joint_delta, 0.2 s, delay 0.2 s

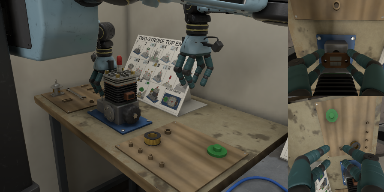R joints 69 67 -77 126 -100 89 78, 382 -234 194, 0 1 -100, -94 34 0, 26, tips 19 -20 130, 19 21 131, -19 21 131, -19 -21 131. L joints 86 42 -113 114 -105 68 64, 389 139 92, 0 0 -100, 98 -21 0, 45, tips 19 30 131, 19 -32 131, -19 -33 131, -19 32 131. Torso joints 841. Base. Camera -278 -561 412, 74 57 -34, 61 -79 0

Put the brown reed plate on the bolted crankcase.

R500500500500500500500499t500500500i500500500m500500500r500501500 L490500497491495486489485t500495500i500509498m500510498r500490498 B500500500
